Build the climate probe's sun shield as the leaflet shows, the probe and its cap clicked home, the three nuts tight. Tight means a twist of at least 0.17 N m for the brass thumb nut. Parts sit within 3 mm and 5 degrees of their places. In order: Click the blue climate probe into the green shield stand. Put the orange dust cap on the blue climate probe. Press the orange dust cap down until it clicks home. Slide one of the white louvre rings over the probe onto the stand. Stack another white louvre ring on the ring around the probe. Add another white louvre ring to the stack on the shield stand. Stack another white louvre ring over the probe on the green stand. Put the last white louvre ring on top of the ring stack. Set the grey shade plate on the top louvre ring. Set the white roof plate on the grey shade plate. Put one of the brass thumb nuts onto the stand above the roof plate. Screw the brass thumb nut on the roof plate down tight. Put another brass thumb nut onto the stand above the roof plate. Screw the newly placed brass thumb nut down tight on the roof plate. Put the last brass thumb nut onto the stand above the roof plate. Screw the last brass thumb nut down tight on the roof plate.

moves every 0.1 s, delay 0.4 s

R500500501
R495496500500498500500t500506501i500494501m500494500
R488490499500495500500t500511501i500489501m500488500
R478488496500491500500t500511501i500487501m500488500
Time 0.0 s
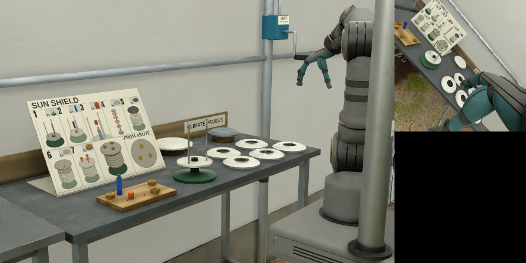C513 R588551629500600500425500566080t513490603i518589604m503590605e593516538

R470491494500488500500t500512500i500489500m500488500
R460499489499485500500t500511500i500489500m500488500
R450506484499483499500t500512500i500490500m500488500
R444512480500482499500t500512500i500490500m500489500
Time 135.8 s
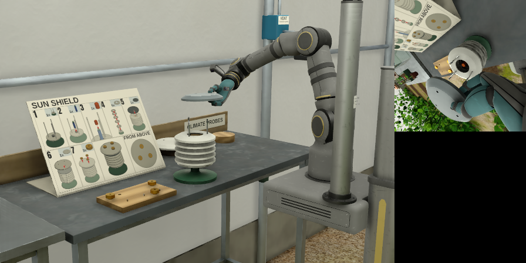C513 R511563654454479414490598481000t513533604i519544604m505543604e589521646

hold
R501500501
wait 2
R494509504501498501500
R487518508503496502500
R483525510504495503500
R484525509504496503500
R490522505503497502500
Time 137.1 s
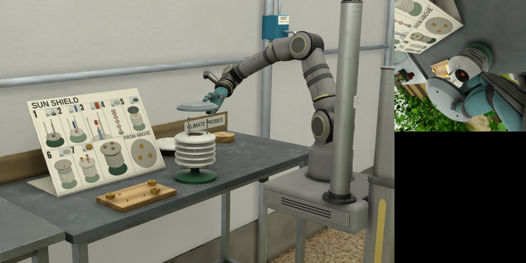C513 R505572657460482410488598486000t513533604i519544604m505543604e584527654

R500504500
R500503500
hold
R500501500
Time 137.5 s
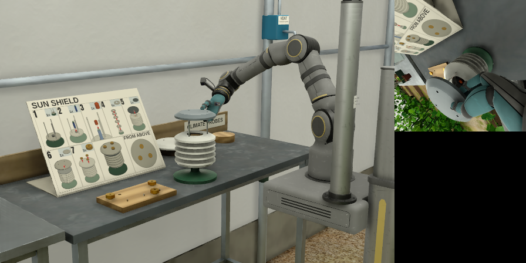C513 R504577658461483410488598486000t513533604i519544604m505543604e583528656

R501500499
R501500500
R501500501
hold
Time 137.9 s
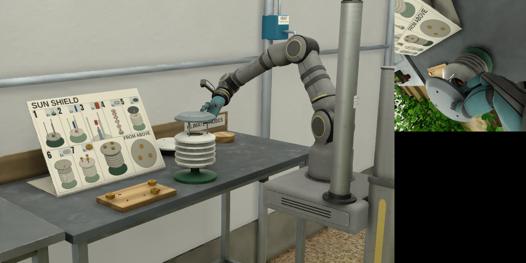C513 R504578658461483410488598486000t513533604i519544604m505543604e583528656

R500501501
hold
hold
hold
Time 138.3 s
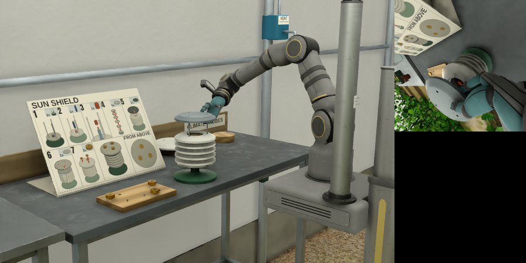C513 R505579658461483410488598486000t513533604i519544604m505543604e583528656

R500504500t499510496i500497499m500497499
R500508500t500503499i500499500m500499500
R500511500t500499500i500501500m500501500
R501511501t500499500i500501500m500501500
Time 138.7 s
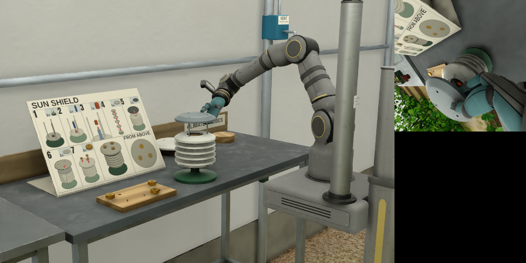C513 R505579658461483410488598486000t513533604i519544604m505543604e583528656

R501508501t500499500i500502500m500502500
R501505501501500499500t500498500i500503500m500503500
R501502502503500497500t500494500i500506500m500508500
R501501502505500496500t500488500i500512500m500513500
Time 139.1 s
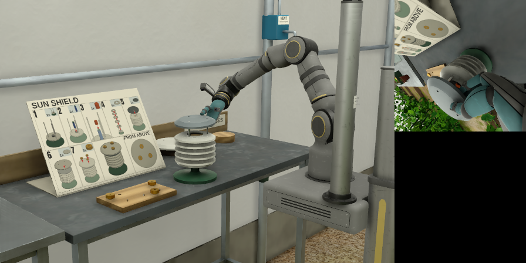C513 R505582658461483410488598486002t513531604i520546605m505545604e582529657

R501500503506500495500t500488501i500513501m500514501
R501500503507500495500
R501499503507501495500t500496500
R501500502507501495500t500498500
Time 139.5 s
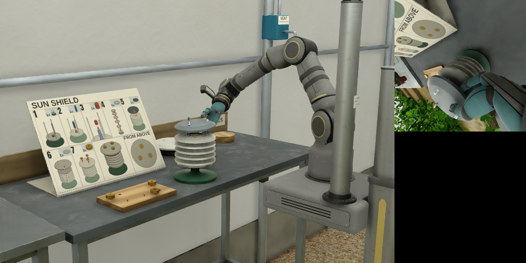C513 R505584658460488409491599490020t513523604i520555605m506555604e582529657

R502500502506500495500i500501500
R502500502507500495500
R502502503509500494500
R501503503511500494500
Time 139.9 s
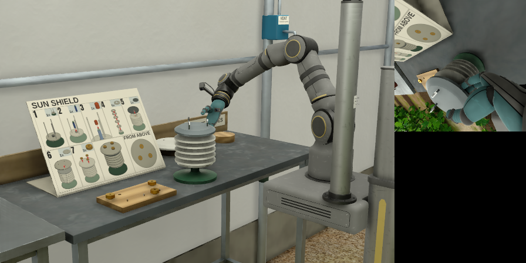C513 R505584659459497409497600498032t513517605i520562606m506562605e582527654

R502505504512500494500
R503505506511500495500
R505504509508500496500
R507503512505500498500
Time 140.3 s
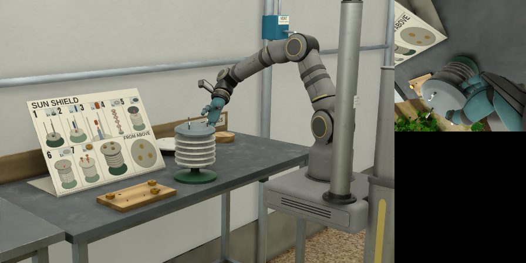C513 R506586660460512409505599511034t512516605i520563606m506562605e582526652

R508501515
R509499516
R506498512
hold
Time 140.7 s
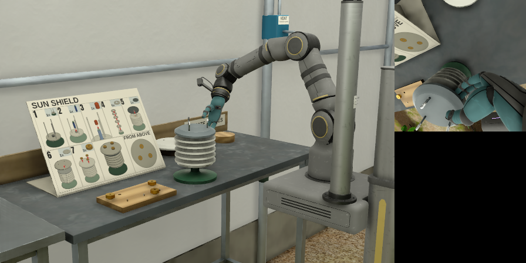C513 R507588662460522411509598520034t512516605i520563606m506562605e582525650

hold
hold
hold
hold
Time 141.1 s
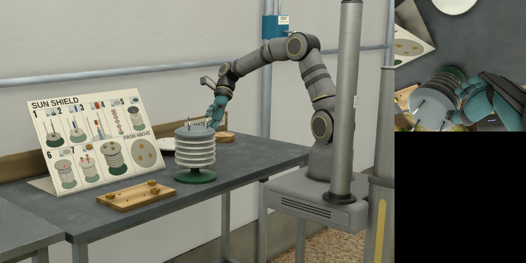C513 R509587667460522411509597520034t512516605i520563606m506562605e582526651

R502490504
R505480507499501500500t500504500i500496500m500497500
R507473510497506502500t500504499i500497499m500498499
R507474510494512504500t501509498i500495499m500496499
R507478510491516505500t500502500i500498500m500499500
R506482509490518506500t500506499i500497500m500497500
R505484508489519507500t500498501i500500501m500500501
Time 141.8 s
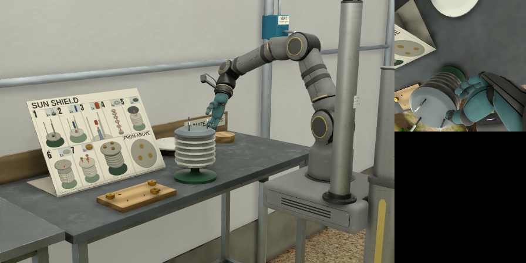C513 R510582669458521412509598519029t513519605i520560605m506560605e584525650

R505484508489519509500i500501500
R505484509489518510500
R504484511490517510500t500498500
R503484513490517511500
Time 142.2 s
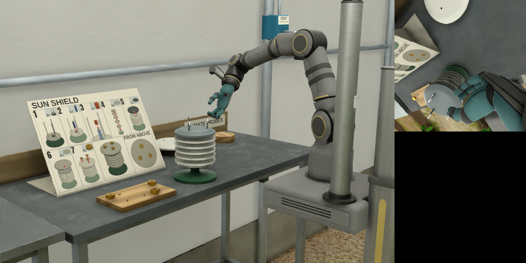C513 R512575672441510420505600508021t513524604i520557605m505558605e589522647

R503483516491517512500
R502484519491517513500
R501484521491516514500
R499486524492516515500
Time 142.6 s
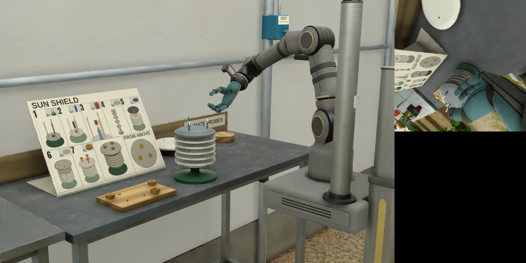C513 R513568676423489437492599493025t513521604i520559605m506559606e593520643

R498488527493516515500
R496492532494516515500
R494495537494515515500
R491501544495516515500
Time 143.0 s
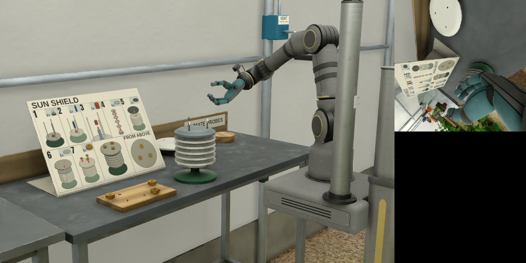C513 R513562683416472454475596486026t513520604i520559605m506559606e595519642

R488508550496517514500
R486519553498517510500
R485528553499516504500
R485537549500515496500
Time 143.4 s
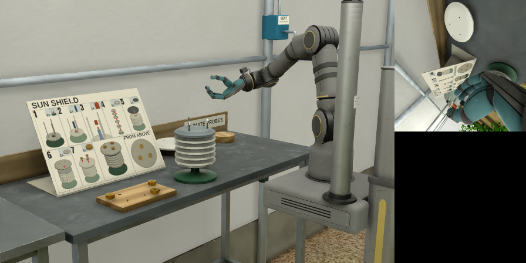C513 R511558696416453474455588486026t513520604i520559605m506559606e594521648

R485543542500513489500
R487546532500511484500
R490546523500509480500
R494542514499508478500
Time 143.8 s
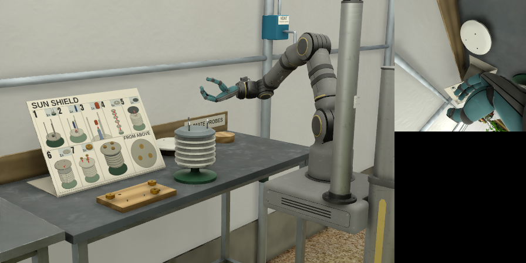C513 R506567717417444494444583496026t513520604i520559605m506559606e591529660

R496539508499507477500
R498535502498506477500
R499533498498504477500
R500530494498504477500
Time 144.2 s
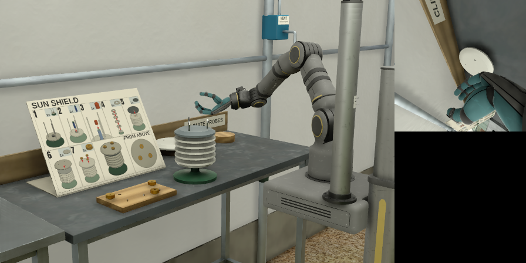C513 R501584728407464504464593501026t513520604i520559605m506559606e586534665

R501528491497503477500
R502526488497504477500
R503524486497503477500
R503522484497503478500
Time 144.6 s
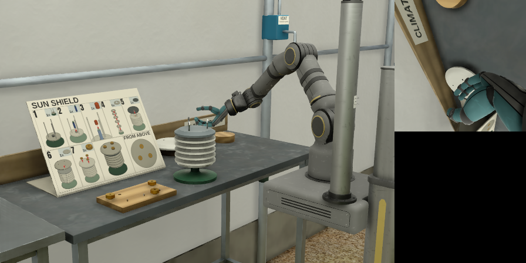C513 R501596728401488510488599501026t513520604i520559605m506559606e582533662

R504519485497503479500
R504514487497502483500
R503509491498502488500
R501505495
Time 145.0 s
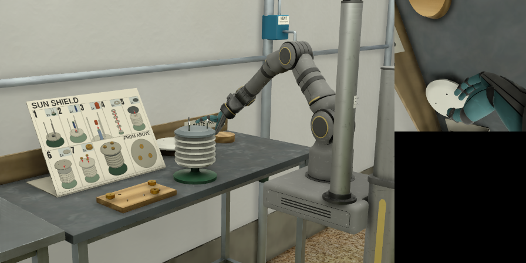C513 R502607724403517514517599497026t513520604i520559605m506559606e576532657

R500502498499500497500
hold
hold
R500500500
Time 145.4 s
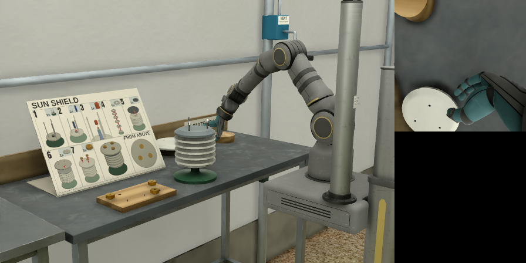C513 R503612719408536516536593494026t513520604i520559605m506559606e572531653

hold
hold
hold
R500500499
hold
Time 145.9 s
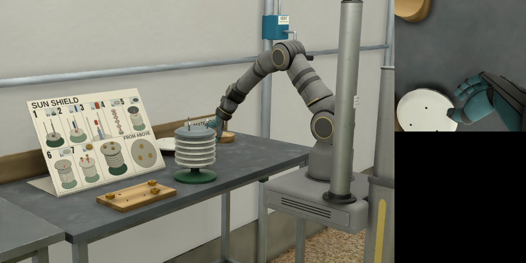C513 R503613719409538516537593493026t513520604i520559605m506559606e572532653

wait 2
R499506501
R497513501
R494517502
R492516502
R490510502
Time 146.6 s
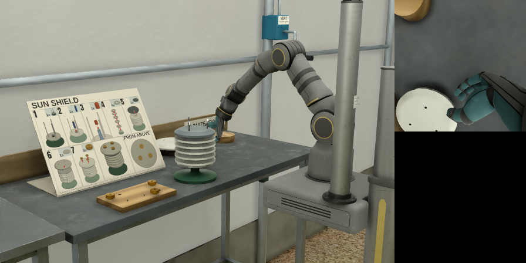C513 R503613719409538516537593493026t513520604i520559605m506559606e572532653

R490506502
R492501501
hold
hold
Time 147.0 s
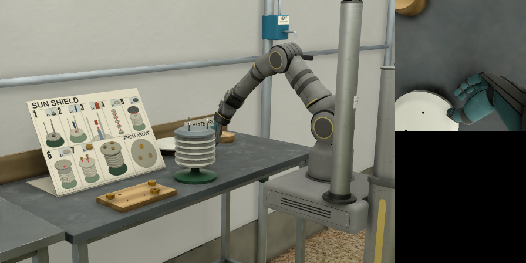C513 R500619719409538516537593493026t513520604i520559605m506559606e569535656

hold
hold
hold
R496499502
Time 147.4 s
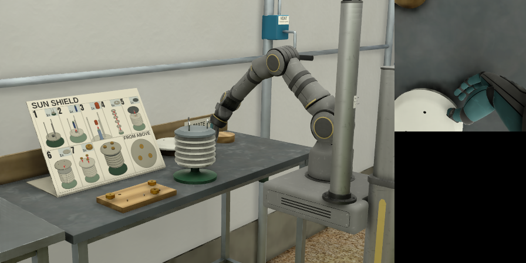C513 R498620719409538516537593493026t513520604i520559605m506559606e568536656

R492499502
R489500502
R489500502
R490500503
R490500502
R494500501
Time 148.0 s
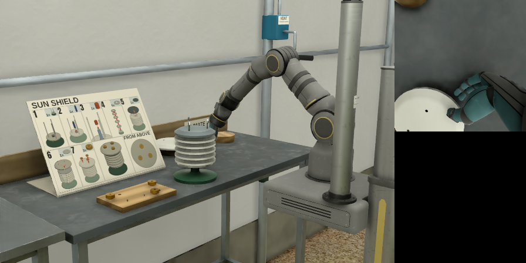C513 R496619720409538515537593493026t513520604i520559605m506559606e567537656

hold
hold
Rt500502500i500498500m500497500
Rt500505500i500495500m500494500
